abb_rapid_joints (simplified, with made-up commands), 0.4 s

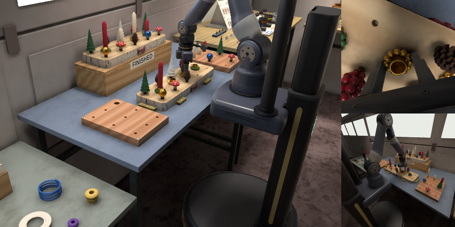R joints 11 34 111 0 35 -49, 400 -63 57, 0 0 -100, -62 78 1, 48. Torso joints 522. Base. Camera -281 1282 680, 42 -76 -49, -86 -50 4
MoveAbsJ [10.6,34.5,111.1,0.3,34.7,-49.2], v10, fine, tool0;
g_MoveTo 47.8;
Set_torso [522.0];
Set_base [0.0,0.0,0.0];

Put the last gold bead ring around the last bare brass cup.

MoveAbsJ [10.6,34.5,111.0,0.2,34.7,-49.1], v10, fine, tool0;
g_MoveTo 59.8;
Set_base [0.0,-0.1,0.0];
